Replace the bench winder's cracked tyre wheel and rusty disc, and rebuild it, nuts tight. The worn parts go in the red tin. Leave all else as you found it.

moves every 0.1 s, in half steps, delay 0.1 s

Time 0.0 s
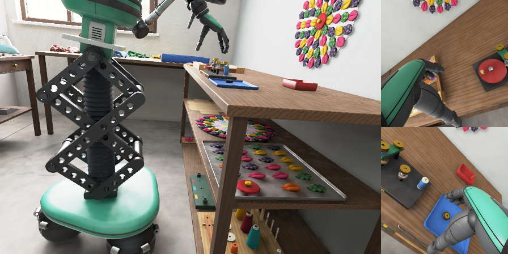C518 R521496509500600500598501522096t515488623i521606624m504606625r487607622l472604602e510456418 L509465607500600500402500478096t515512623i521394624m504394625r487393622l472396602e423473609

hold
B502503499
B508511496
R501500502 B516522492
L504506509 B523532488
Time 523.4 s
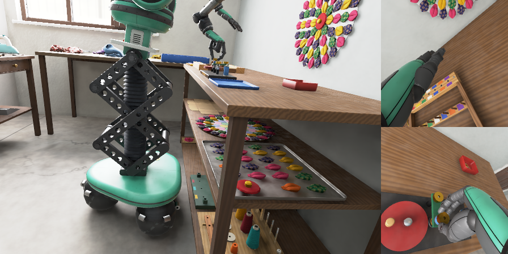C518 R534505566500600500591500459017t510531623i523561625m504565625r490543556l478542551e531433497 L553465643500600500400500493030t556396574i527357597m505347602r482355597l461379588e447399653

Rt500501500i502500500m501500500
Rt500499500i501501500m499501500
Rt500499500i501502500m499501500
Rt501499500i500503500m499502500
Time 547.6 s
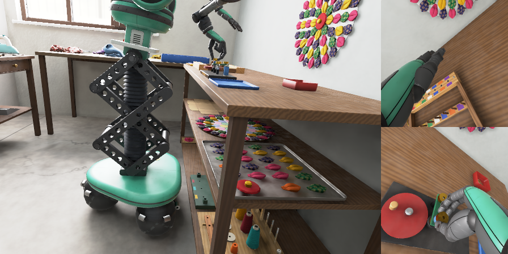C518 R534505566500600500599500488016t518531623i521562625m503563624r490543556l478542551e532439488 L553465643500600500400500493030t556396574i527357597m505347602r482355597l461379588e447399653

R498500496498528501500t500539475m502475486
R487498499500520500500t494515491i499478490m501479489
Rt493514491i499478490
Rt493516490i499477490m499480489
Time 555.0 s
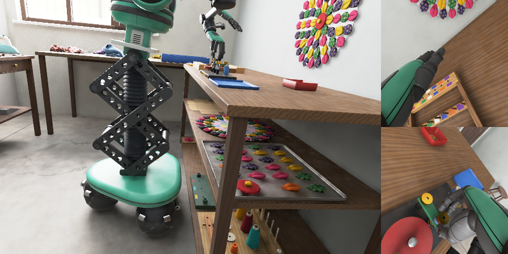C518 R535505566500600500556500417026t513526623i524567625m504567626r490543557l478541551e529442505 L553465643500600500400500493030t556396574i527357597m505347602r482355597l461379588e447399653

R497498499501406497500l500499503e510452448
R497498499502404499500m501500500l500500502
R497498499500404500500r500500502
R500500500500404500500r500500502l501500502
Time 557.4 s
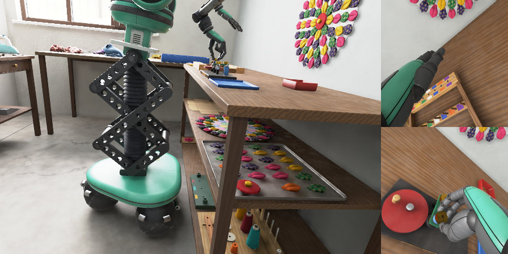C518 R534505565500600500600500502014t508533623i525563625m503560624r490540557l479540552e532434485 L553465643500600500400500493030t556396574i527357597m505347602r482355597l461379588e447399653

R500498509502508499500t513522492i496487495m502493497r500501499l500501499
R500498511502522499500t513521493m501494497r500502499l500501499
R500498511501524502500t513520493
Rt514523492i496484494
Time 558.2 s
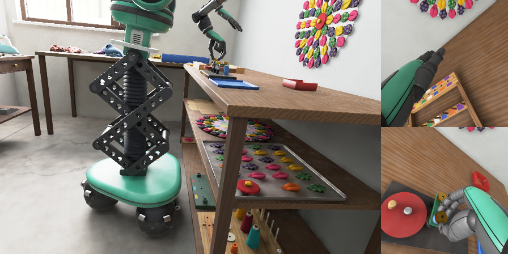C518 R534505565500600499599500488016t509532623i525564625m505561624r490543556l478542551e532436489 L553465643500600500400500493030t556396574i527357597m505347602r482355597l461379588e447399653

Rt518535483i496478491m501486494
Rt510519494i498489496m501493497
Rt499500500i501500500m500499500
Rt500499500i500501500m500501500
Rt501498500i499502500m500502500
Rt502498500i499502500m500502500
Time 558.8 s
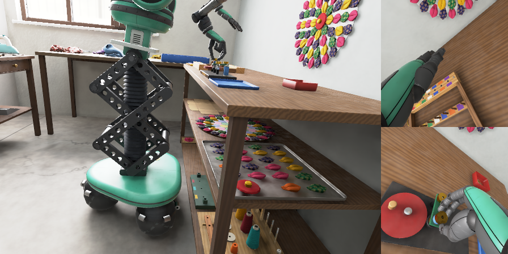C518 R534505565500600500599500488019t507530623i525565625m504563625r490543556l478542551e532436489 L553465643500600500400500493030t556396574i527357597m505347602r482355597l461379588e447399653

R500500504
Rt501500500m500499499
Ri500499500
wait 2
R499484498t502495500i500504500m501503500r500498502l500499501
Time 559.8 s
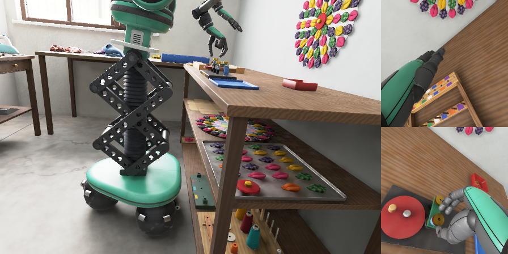C518 R534500566500600500599500489032t512523624i524570625m506570625r490541561l478540554e532433488 L553465643500600500400500493030t556396574i527357597m505347602r482355597l461379588e447399653

R515446443500492500500t501488500i500512500m500511501r500500502l501499504
R521446419500490500500t501488500i500512500m500511501r500500502
R525450402500492500500m500507500r500500502e476474384
R526454395498494501500r500500502l500500501e465480378
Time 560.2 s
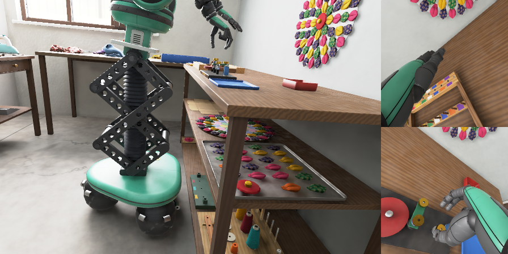C518 R537489555500600501600500493053t514513625i524581625m506581626r490541563l479539559e530428473 L553465643500600500400500493030t556396574i527357597m505347602r482355597l461379588e447399653

R526456395498494501500r500500502e452488375
R528462394500492500500e439498378
R528466394500492500500r500499501e428506383
R529470391498494501500
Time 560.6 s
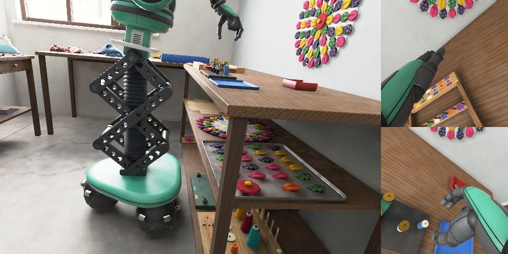C518 R543480532500600501600500499059t515510625i524584625m506584625r490541565l479539559e520425445 L553465643500600500400500493030t556396574i527357597m505347602r482355597l461379588e447399653

R528476394497494499500
R522494414499492498500
R515506439500492500500
R508506468
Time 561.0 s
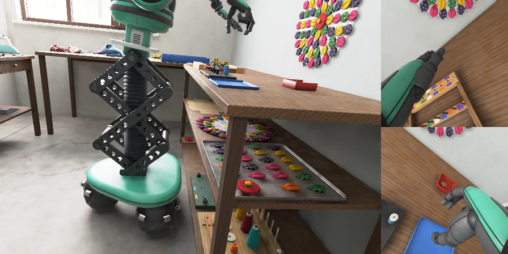C518 R548475510500600501600500505059t515510625i524584625m506584625r490540566l479539560e502430425 L553465643500600500400500493030t556396574i527357597m505347602r482355597l461379588e447399653

R502502490498498501500
hold
R501500502
hold
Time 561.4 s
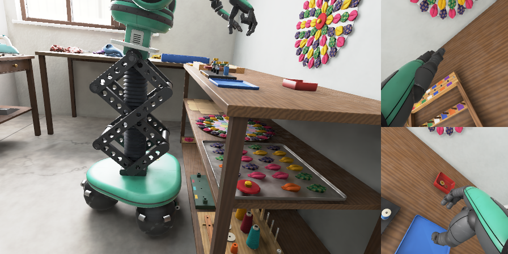C518 R549476506500600500600500507059t515510625i524584625m506584625r490540566l479539560e498432422 L553465643500600500400500493030t556396574i527357597m505347602r482355597l461379588e447399653

hold
hold
hold
hold
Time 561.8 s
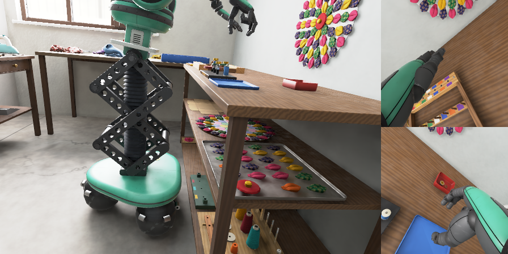C518 R549476506500600500600500507059t515510625i524584625m506584625r490540566l479539560e498432422 L553465643500600500400500493030t556396574i527357597m505347602r482355597l461379588e447399653

hold
hold
hold
hold
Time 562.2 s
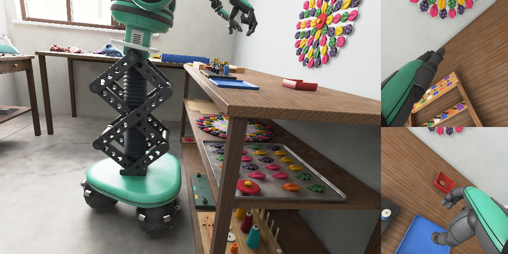C518 R549476506500600500600500507059t515510625i524584625m506584625r490540566l479539560e498432422 L553465643500600500400500493030t556396574i527357597m505347602r482355597l461379588e447399653

done
